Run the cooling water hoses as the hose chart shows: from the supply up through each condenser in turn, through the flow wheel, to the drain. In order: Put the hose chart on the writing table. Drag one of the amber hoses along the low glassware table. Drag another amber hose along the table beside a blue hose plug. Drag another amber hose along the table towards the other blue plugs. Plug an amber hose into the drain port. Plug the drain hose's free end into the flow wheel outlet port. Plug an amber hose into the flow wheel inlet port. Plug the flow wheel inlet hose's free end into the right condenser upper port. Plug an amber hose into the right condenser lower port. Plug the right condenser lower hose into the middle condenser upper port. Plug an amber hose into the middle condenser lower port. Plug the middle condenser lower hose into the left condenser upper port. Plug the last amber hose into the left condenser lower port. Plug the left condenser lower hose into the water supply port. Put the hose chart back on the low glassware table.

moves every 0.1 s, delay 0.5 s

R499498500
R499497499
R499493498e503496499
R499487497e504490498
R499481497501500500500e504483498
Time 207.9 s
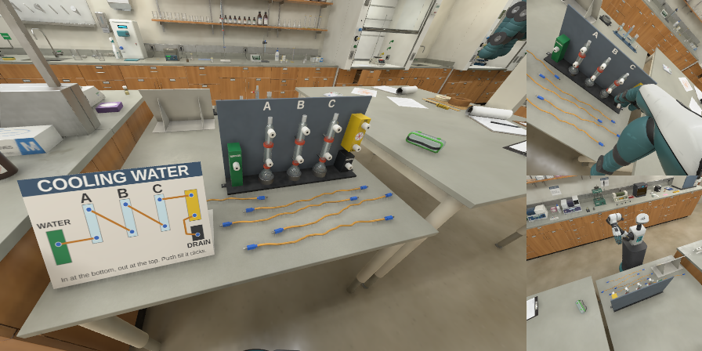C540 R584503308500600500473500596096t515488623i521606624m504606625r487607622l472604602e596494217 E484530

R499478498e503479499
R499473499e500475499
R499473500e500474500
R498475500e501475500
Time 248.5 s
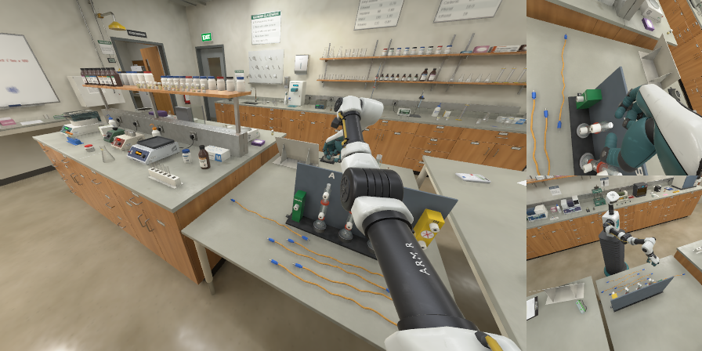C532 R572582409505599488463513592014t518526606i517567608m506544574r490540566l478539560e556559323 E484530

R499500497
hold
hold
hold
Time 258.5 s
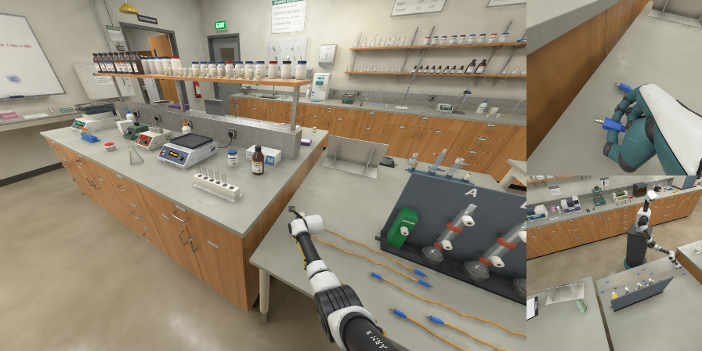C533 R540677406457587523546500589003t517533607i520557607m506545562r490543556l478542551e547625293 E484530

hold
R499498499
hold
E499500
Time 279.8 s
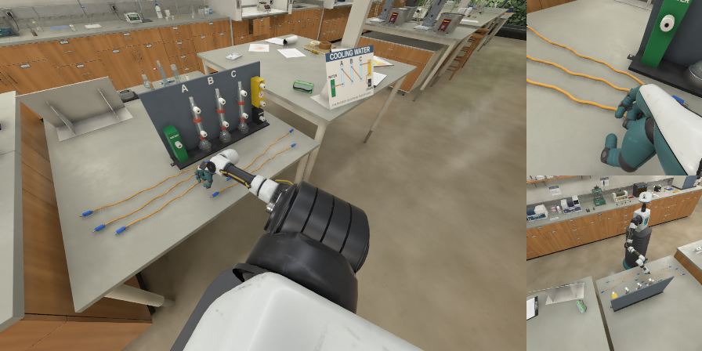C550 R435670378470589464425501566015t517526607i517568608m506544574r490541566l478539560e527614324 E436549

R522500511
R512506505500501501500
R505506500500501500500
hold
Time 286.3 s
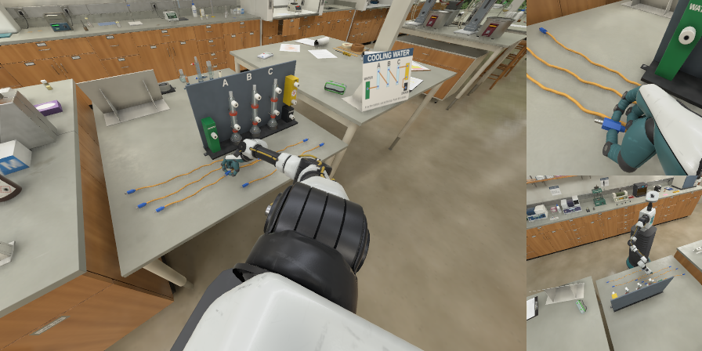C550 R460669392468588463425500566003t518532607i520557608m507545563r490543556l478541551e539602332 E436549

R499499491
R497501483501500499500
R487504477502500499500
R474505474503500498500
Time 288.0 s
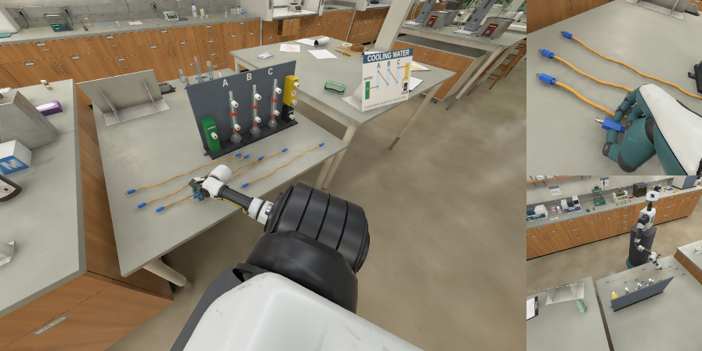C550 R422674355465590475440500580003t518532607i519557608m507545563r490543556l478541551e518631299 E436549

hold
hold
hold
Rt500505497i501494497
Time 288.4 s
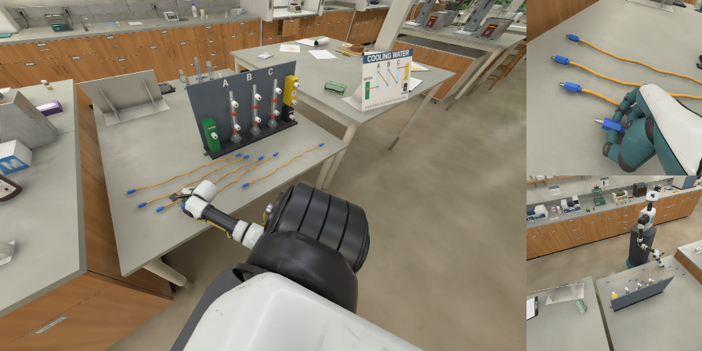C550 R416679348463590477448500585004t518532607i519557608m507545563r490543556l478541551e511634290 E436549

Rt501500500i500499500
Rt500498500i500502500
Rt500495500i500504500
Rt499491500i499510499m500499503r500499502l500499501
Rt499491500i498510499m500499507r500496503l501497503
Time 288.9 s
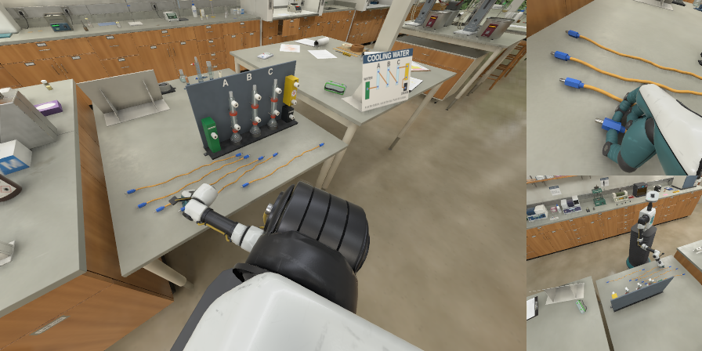C550 R416679348463590477448500585004t518532607i519557608m507545563r490543556l478541551e511634289 E436549

Rt499497499i498506500m500498507r500499505l501498505
Ri499501500m500499507r500499504
R500495499t500502499m500500505r500500507
R499488499t500503500r500499505l500501503
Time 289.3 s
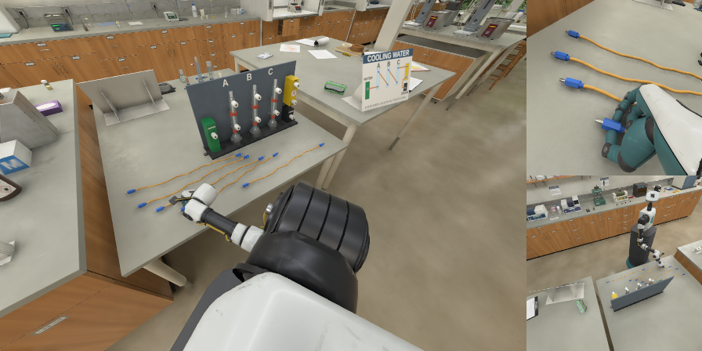C550 R416679348463590477448500585009t518529608i519560608m507545563r490543556l478541551e511634289 E436549

R501481500500499500500t500502500m500501502
R503476502500497500500r500500502l500500502
R505476503500496500500
R506481504500495500500l500500501
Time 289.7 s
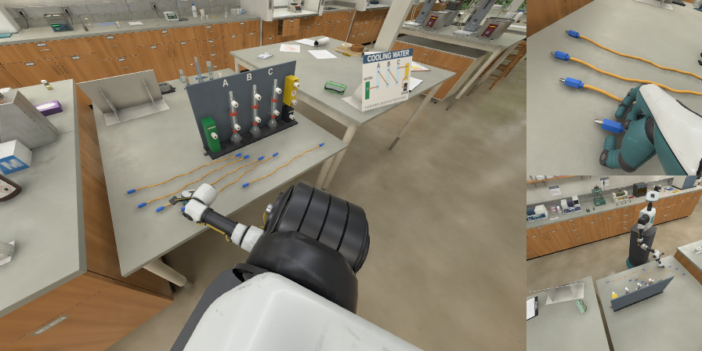C550 R416679348463590477448500585016t517524607i517568608m507543572r490541562l479539556e511634289 E436549

R505488502500496500500l500500501
hold
hold
hold
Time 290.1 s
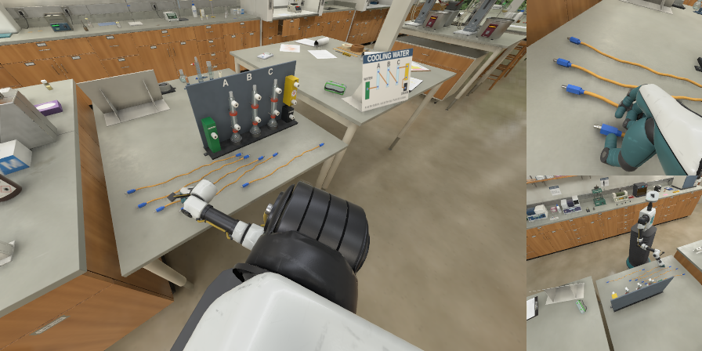C550 R417672349463590476446500584015t517526607i517568608m507544574r490540566l478540558e514633293 E436549

hold
hold
R499498500
hold
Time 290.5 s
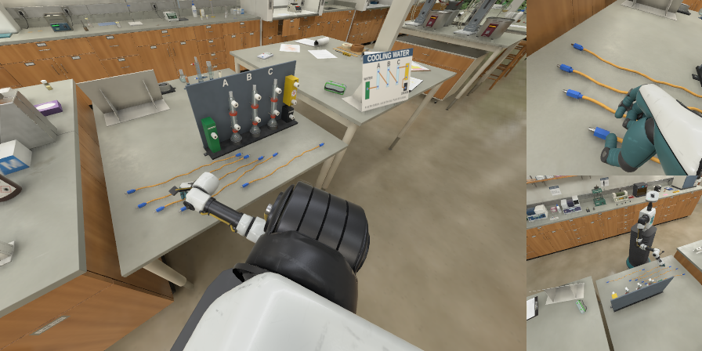C550 R418668349464590475442500582014t517526607i517568608m507544574r490540566l478540559e515632295 E436549

hold
R500499499
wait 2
B500499500
B499494499
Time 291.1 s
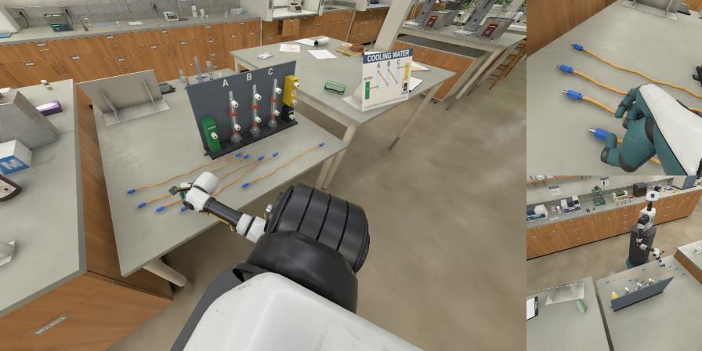C550 R418668350464590475442500582014t517526607i517568608m507544574r490540566l478540559e515632295 E436549

B498487497
B498480495
B497473493
B495467491
B495462490
B494458490
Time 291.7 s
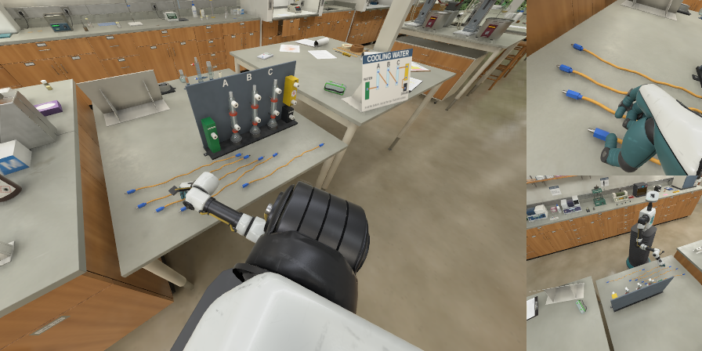C550 R418668350464590475442500582014t517526607i517568608m507544574r490540566l478540559e517632297 E436549

B494455489
B494454488
B493452488
B493452488
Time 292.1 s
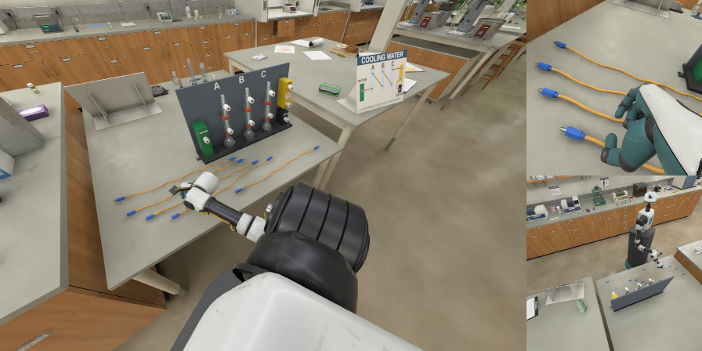C550 R418668350464590475442500582014t517526607i517568608m507544574r490540566l478540559e517632298 E436549

B493452488
B494454489
B494456489
B495461490
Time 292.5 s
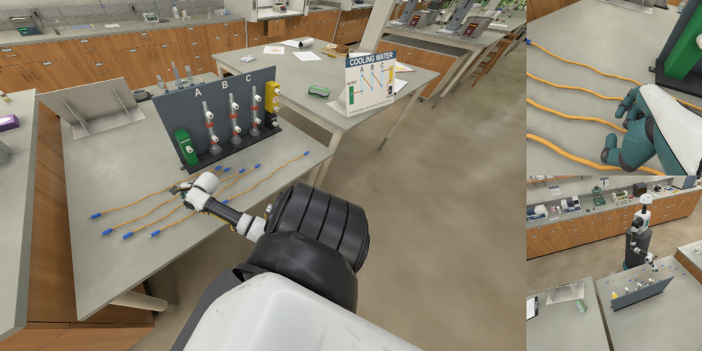C550 R418668350464590475442500582014t517526607i517568608m507544574r490540566l478540559e517632297 E436549

B495467492
B496472493
B497477494
B498483496
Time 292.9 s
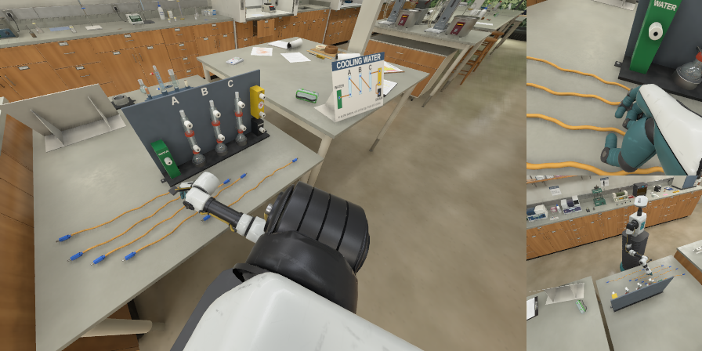C550 R418668349464590475442500582014t517526607i517568608m507544574r490540566l478540559e516632297 E436549

B499490498
B500496499
B500495498
B500488497
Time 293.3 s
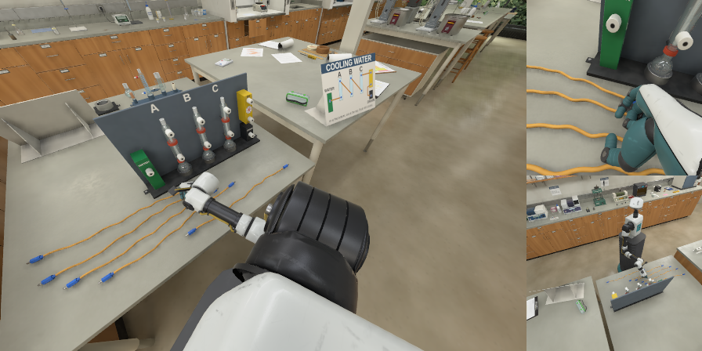C550 R417668349464590475442500582014t517526607i517568608m507544574r490540566l478540559e515632295 E436549

B500479495
B500472493
B500466492
B499460490
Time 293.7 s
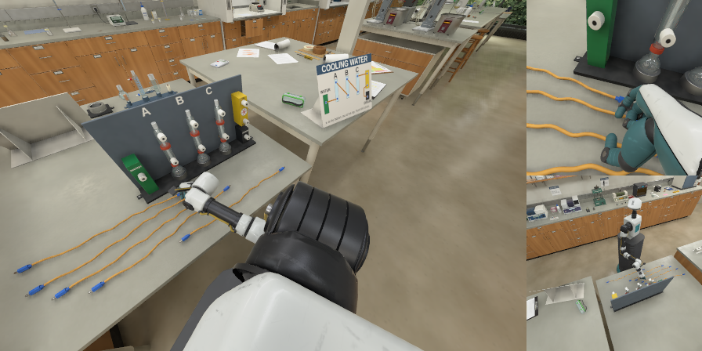C550 R418668349464590475442500582014t517526607i517568608m507544574r490540566l478540559e515632295 E436549

B499457489
B500453488
B500451488
B499449488
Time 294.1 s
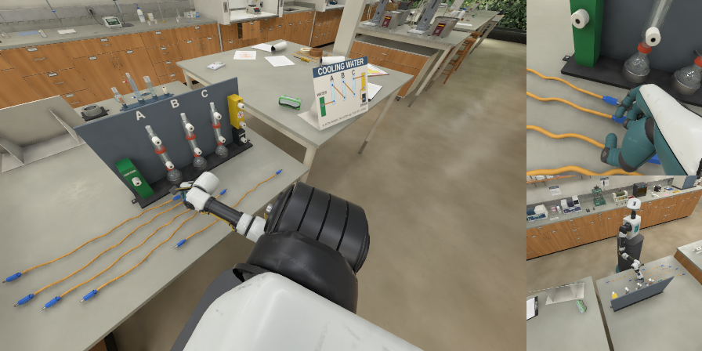C550 R418668350464590475442500582014t517526607i517568608m507544574r490540566l478540559e517632298 E436549

B499449488
B499451488
R500498498 B499453488
B500457489
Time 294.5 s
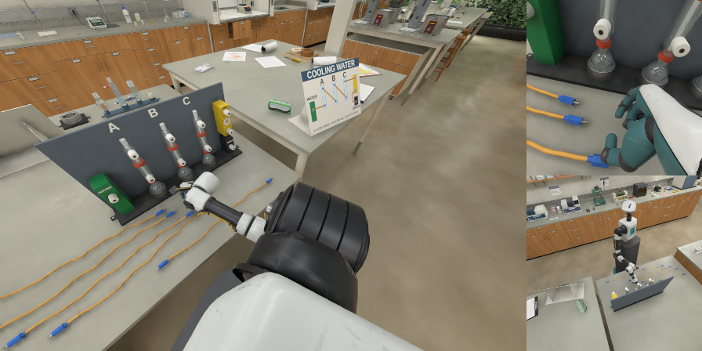C550 R418668350464590475442500582014t517526607i517568608m507544574r490540566l478540559e517632298 E436549

B500461490
B500466492
B500473493
B500480495
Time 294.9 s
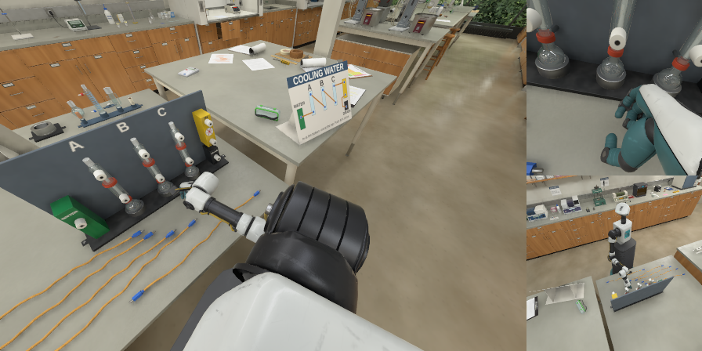C550 R418668349464590475442500582014t517526607i517568608m507544574r490540566l478540559e516632297 E436549

B500488497
B500494499
hold
hold
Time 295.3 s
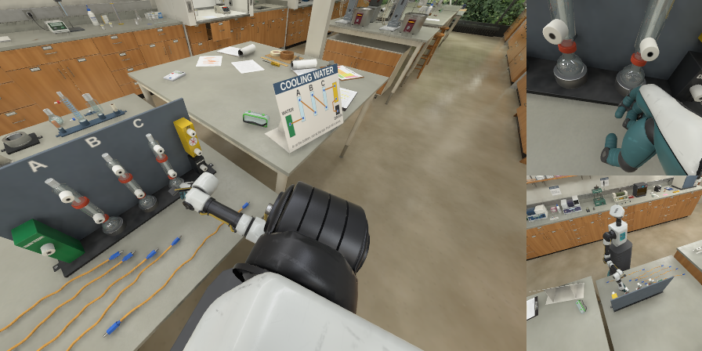C550 R418668349464590475442500582014t517526607i517568608m507544574r490540566l478540559e515632295 E436549

hold
hold
E501500
E517500
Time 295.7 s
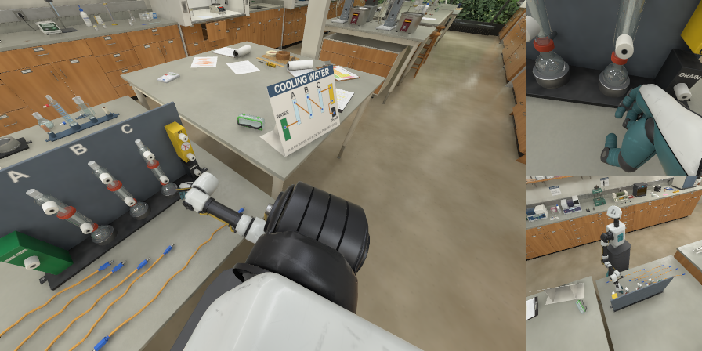C550 R418668349464590475442500582014t517526607i517568608m507544574r490540566l478540559e514632294 E436549

E547500
E582500
E610500
E624500
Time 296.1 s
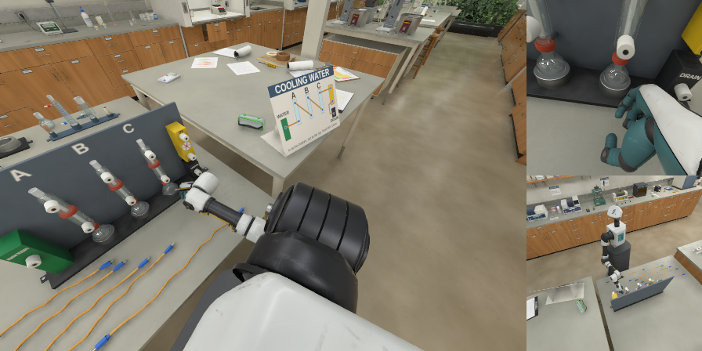C550 R418668350464590475442500582014t517526607i517568608m507544574r490540566l478540559e515632295 E436549

E620500
E599500
R499498499 E564500
hold
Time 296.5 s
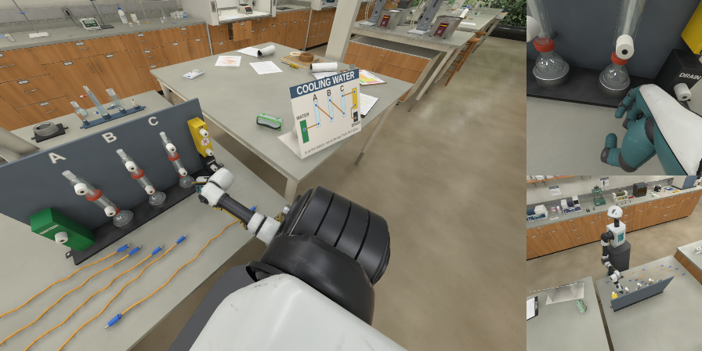C550 R446668365460590483461500592014t517526607i517568608m507544574r490540566l478540559e529632290 E449549

hold
hold
hold
hold
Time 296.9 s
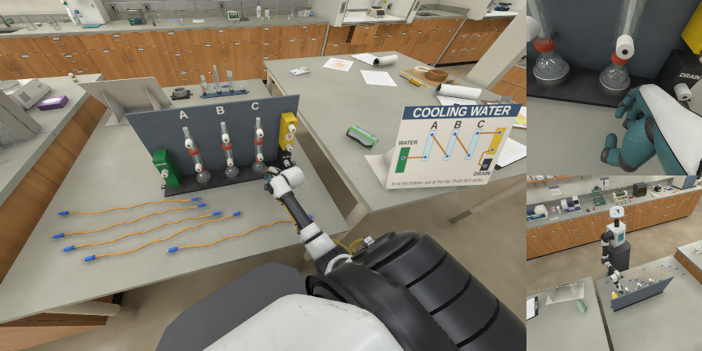C551 R517668374456590504509500600014t517526607i517568608m507544574r490540566l478540559e555632269 E477549

hold
R501492497500500498500
R503486494501499496500
R506487488501498492500
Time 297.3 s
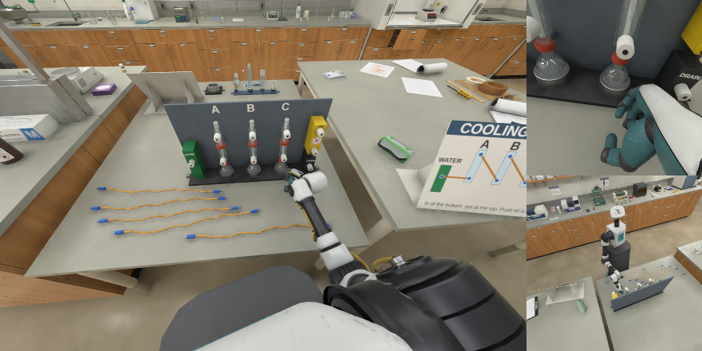C551 R528668373457590507516500599014t517526607i517568608m507544574r490540566l478540559e558632266 E481549

R509494482501497488500
R512501476501496485500
R514505474501495483500
R516506472501495482500
R517505472501496482500
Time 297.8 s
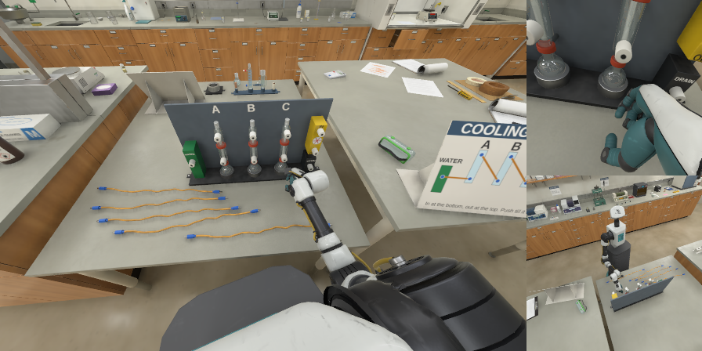C551 R529664370462592508515498599014t517526607i517568608m507544574r490540566l478540559e559632264 E481549

R518504472500496482500
R518502473499496482500
R518501472499496481500
R518499471499497481500
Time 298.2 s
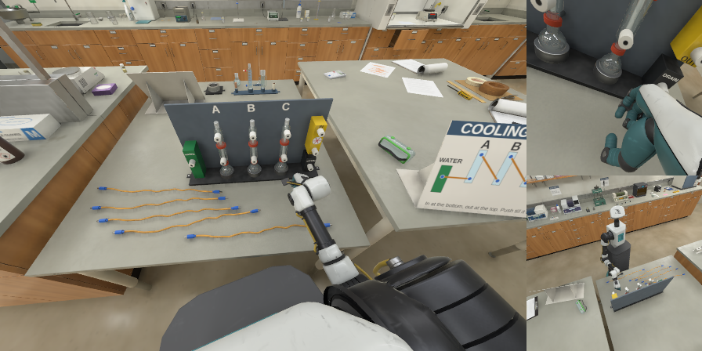C551 R536666360484598508508494599014t517526607i517568608m507544574r490540566l478540559e559634255 E481549

R519496471499497481500
R519494471499497481500
R520493471498497482500
R520493472497498482500
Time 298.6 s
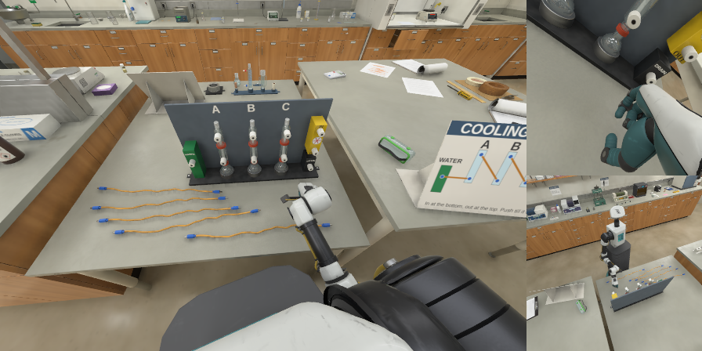C551 R545668349510599507500493600014t517526607i517568608m507544574r490540566l478540559e559634244 E481549

R519495474497498483500
R517499478498498486500
R513504485499499490500
R510508491499500494500
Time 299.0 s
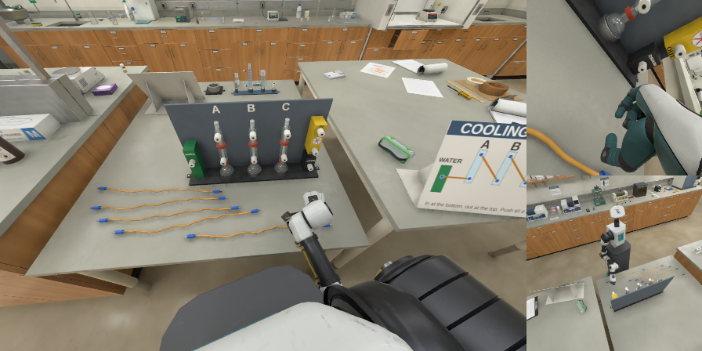C551 R555666337535593507494495600014t517526607i517568608m507544574r490540566l478540559e558633233 E481549

R505507497499500497500
hold
hold
hold
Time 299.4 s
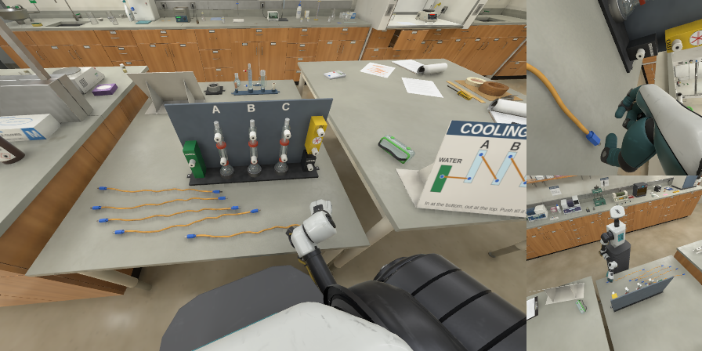C551 R563665327553584506491499600014t517526607i517568608m507544574r490540566l478540559e559631225 E481549

hold
R502507500
R505515501
R507522501
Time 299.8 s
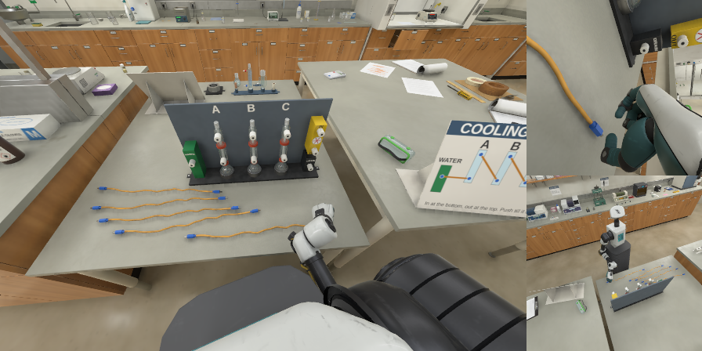C551 R565667326556583505491500600014t517526607i517568608m507544574r490540566l478540559e560631224 E481549

R507522502
R505518501
R503512501
R501506500
hold
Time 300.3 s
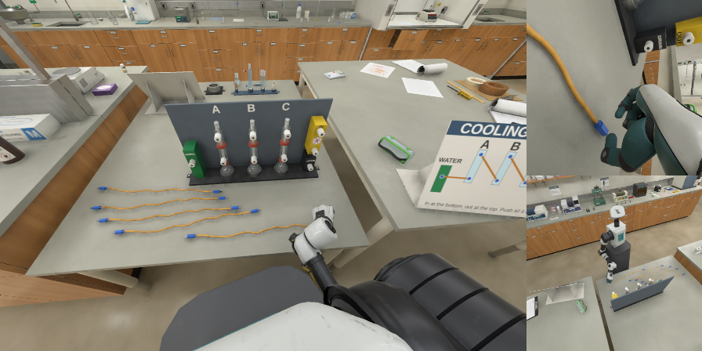C551 R567673327556583505491500600014t517526607i517568608m507544574r490540566l478540559e563630224 E481549

hold
Rt501505500i501495500
hold
hold
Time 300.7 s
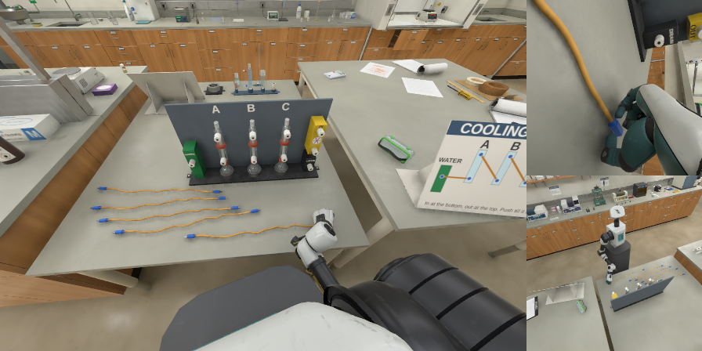C551 R569679327556583505491500600014t517526606i517567607m507544574r490540566l478540559e564630224 E481549

Ri500496501
Ri500496501
Rt500497500i500496500
Rt500496500i501495500
Ri501495500
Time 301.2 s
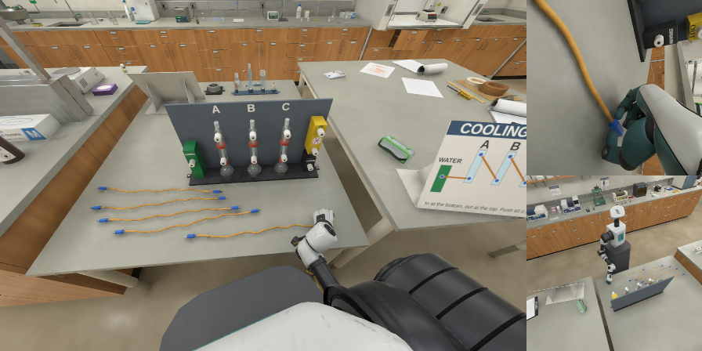C551 R569679327556583505491500600008t517531606i518564607m507544574r490540566l478540559e564630224 E481549

Ri501495500
Ri500495500
hold
Rt500504499i500497499
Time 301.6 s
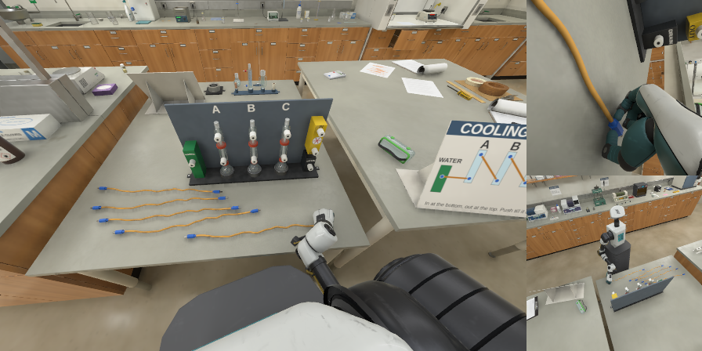C551 R569679327555583505491500600008t517529606i518561608m507544574r490540566l478540559e564630224 E481549

Rt501513495i502491494m500500498r500500497l501500498
Rt502520491i504484489m500500497
R499498499t502520490i504482488m500500497r500500497l501501497
R499493500t502520489i504480487m500500497r500500497
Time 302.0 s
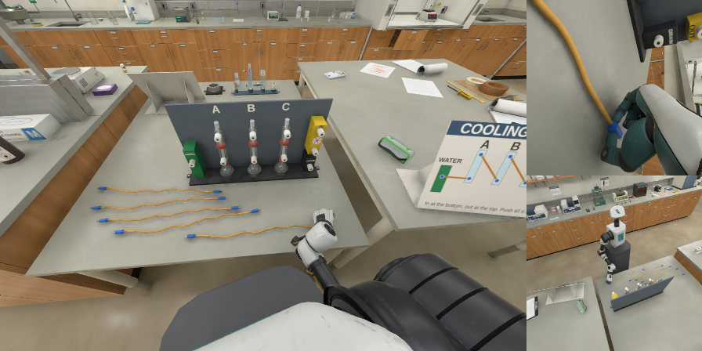C551 R569679327555583505491500600008t517527606i519557608m507544574r490540566l478540559e564630224 E481549

R499485500t502518490i504481488m500500497r500500497l501500498
R499478501t501513493i503485491m500500497r500500497l500500498
R499477500t500508495i502488494m500500497r500500497l500500498
R499479500t500507495i502489494m500500497l500500498
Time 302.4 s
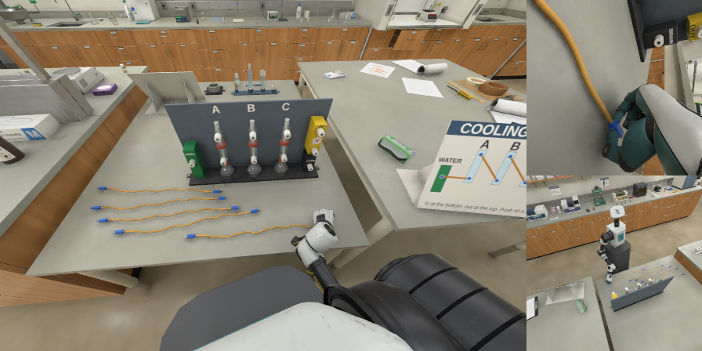C551 R569678327555583505491500600004t518532606i519557607m507544571r490540563l479540557e564630224 E481549

R499485500m500500497r500501497l500501498
Rm500500497l500501498
hold
Rt499507495m500501498r500501498l500501498
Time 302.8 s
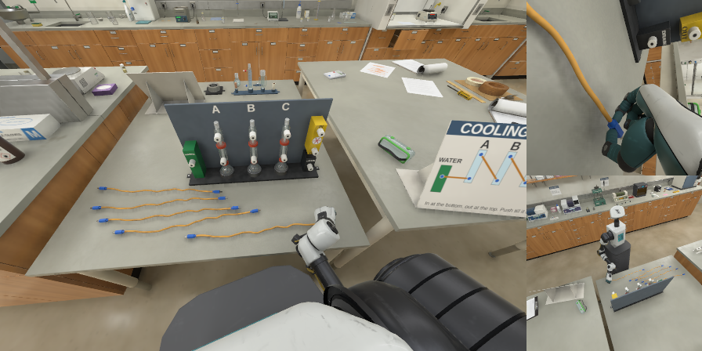C551 R569671327555583505491500600003t519532607i519557608m507544568r490540560l479540554e566629224 E481549

hold
hold
Rr499502499
R499495502500499500500
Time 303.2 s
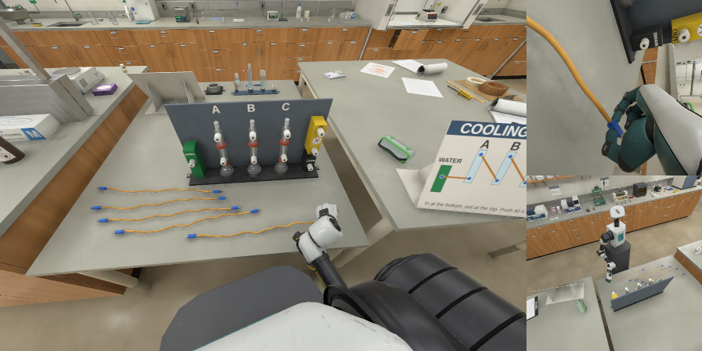C551 R569668327556583505491500600003t519532607i520557608m507544564r490541557l478541552e566629225 E481549

R498489505499497500500
R497486511497494499500
R495490517495491498500
R494495521494487497500
R494498525493485496500
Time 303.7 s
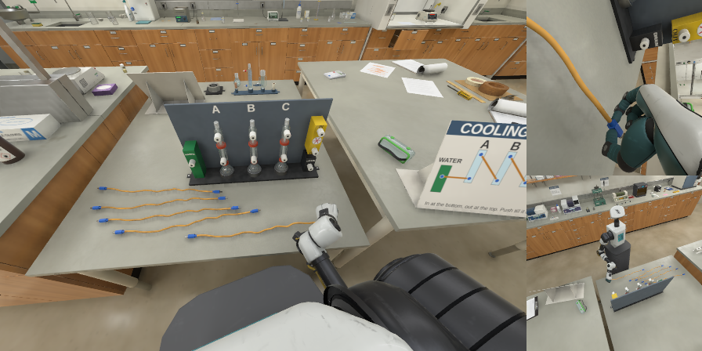C551 R569667327556583505491500600004t519532607i520557608m507545563r490543556l478542551e567629225 E481549

R494500527493484496500t499509494i501488493
R494501528493483497500t499507495i501489494
R494502528494482497500t499510494i501487493
R495501528495482497500t500512492i501485491
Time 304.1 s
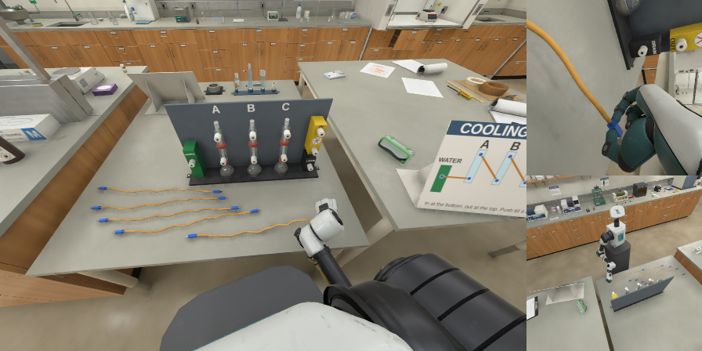C551 R568664332557582507481505598004t519532607i520557608m507545563r490543556l478542551e569630232 E481549

R495500528495482497500t501514491i502483489
R496499528495482497500t501516490i502482488
R496499526495483497500t501518489i503480487
R497498525495483497500t501519488i505480486
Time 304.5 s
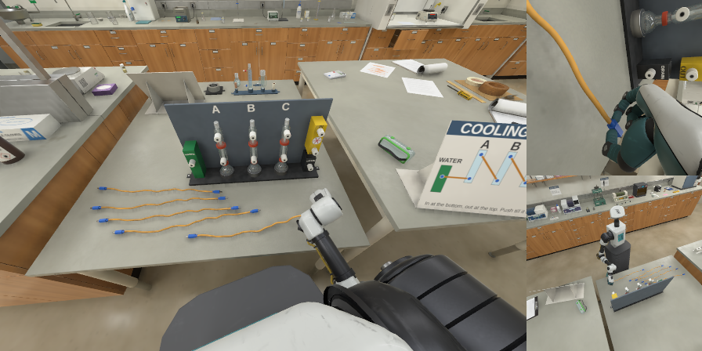C551 R566664343559580512459517590004t518532607i520557608m507545563r490543556l478542551e570631243 E481549

R497498523495482497500
R498498522495482497500
R498499519495482497500
R499499517495482497500
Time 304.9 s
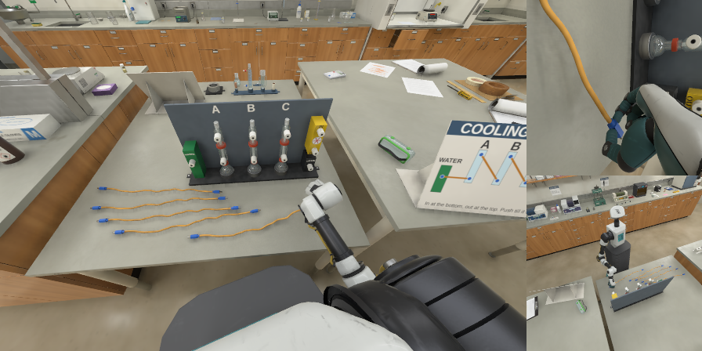C551 R564665355558578521438526575003t519533607i519557608m507545563r490543556l478542551e571630255 E481549

R499499515495482498500
R500499513495482498500t499515490i504483489m500500499
R500499511495482498500
R500499511495482498500t498510493i503486492
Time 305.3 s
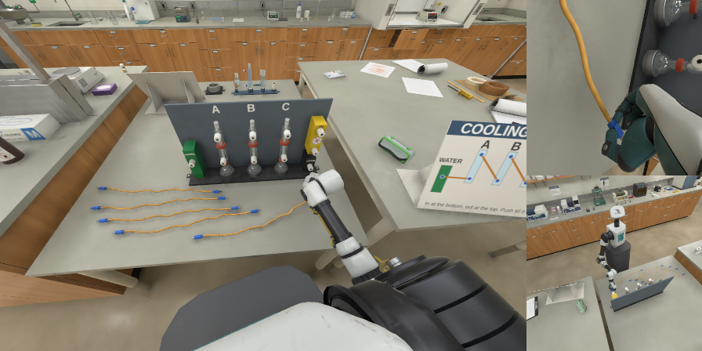C551 R563665366556577530423534554003t519533607i518557608m507545563r490543556l478542551e572628265 E481549

R500498512496482499500t498507495i502489494
R499498512496483500500
R499498513497484500500
R499498515497486500500t498507495
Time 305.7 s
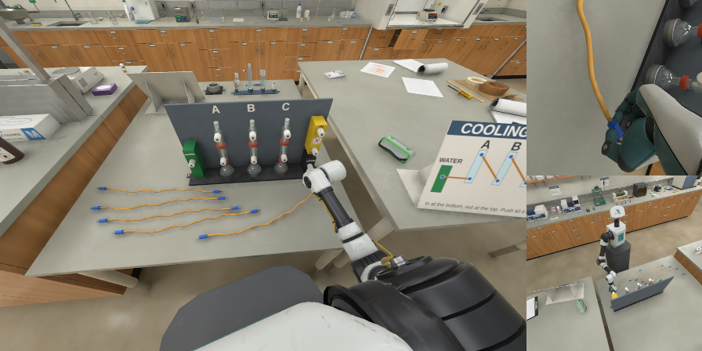C551 R563666373549578539413541527003t519533607i518557608m507545562r490543556l478542551e573625273 E481549

R498497516498489500500
R497497516499493501500
R497498511500496501500
R498498504500499500500
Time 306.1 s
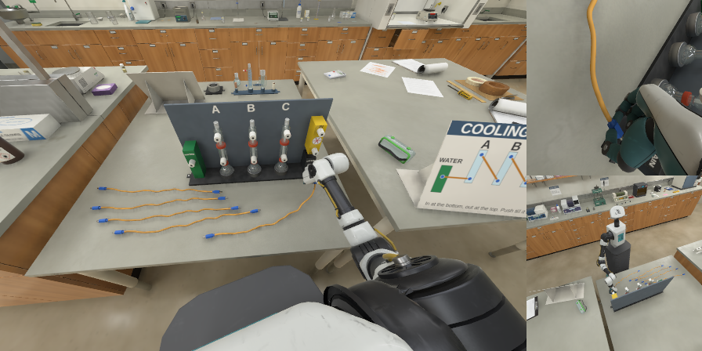C551 R563666378540580545410543505003t519533607i518557608m507545562r490543556l478542551e573621281 E481549

hold
hold
hold
hold
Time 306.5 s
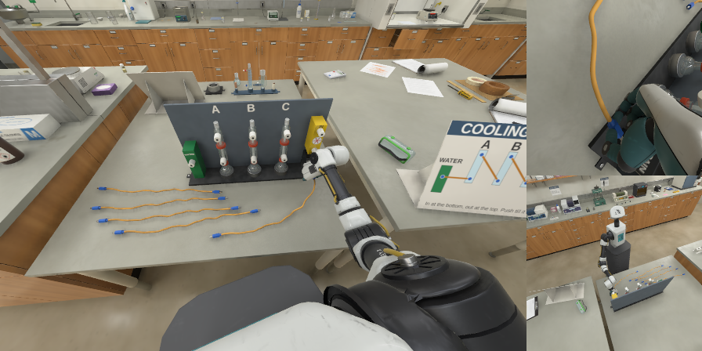C551 R562666384533581548410542491003t519532607i518557608m507545562r490543556l478542551e569619288 E481549

hold
R500498499
hold
hold
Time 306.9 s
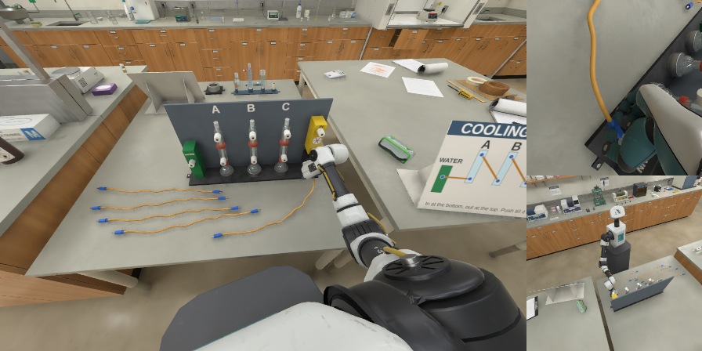C551 R562666385533581548410542491004t519532607i518557608m507545562r490543556l478542551e569619288 E481549

R500498498499497500500
R500498498499494500500
R500498501499494500500t497507495m500500501
R499498504499496500500
hold
R499498500500499500500
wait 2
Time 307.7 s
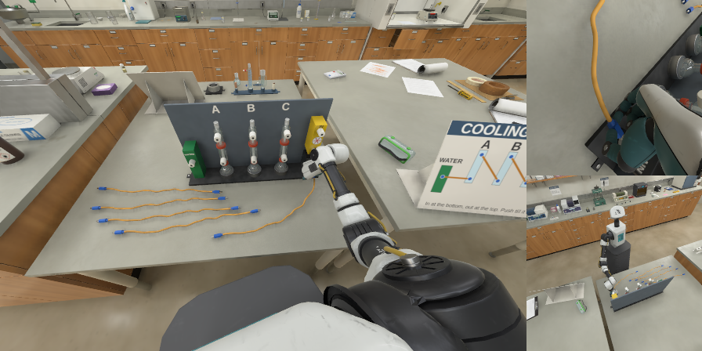C551 R562666385530582549411542485004t518532607i518557608m507545562r490543556l478542551e569618290 E481549

hold
R499498499t499508494i503487493
Rt499507495i503488494
hold
